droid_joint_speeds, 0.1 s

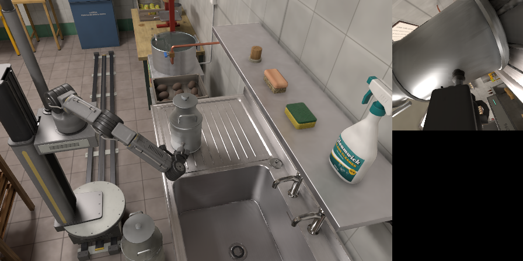R joints 52 81 24 51 50 92 -22, 601 -224 977, 36 93 -11, -28 0 -96, 40. Torso joints 578. Camera 429 -1205 1992, 17 71 -68, 98 -22 2

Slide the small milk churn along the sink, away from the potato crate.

[0.04, 0.05, -0.02, -0.15, -0.02, 0.12, 0.05, 0.00, 0.000]
